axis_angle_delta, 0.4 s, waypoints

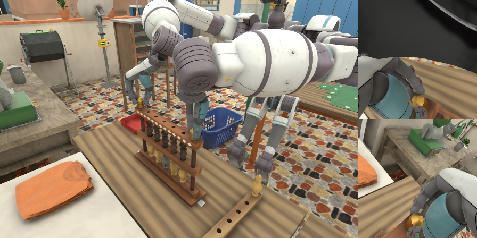R 789 -228 286, -1 0 -100, 32 -95 0, 22, tips 21 35 153, 33 76 154, 9 77 153. L 820 72 289, -1 1 -100, 69 72 1, 21, tips 21 -36 153, 34 -78 154, 10 -79 154. Base. Camera 1247 396 623, -65 -59 -49, -67 74 0

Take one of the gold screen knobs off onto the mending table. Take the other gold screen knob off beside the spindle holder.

right position: -0.2 -0.1 0.2; rotation: 0.01 0.00 1.00 47.8; gripper: 0.7; thumb: 0.3 3.4 -1.3; index: -0.3 -1.6 -0.6; middle: -0.1 -1.5 -0.7
left position: 0.0 0.0 0.1; rotation: -0.01 -0.02 1.00 47.8; gripper: 0.7; thumb: 0.3 -2.9 -1.0; index: -0.3 1.4 -0.4; middle: -0.2 1.6 -0.6
base: 0.0 0.0 0.0
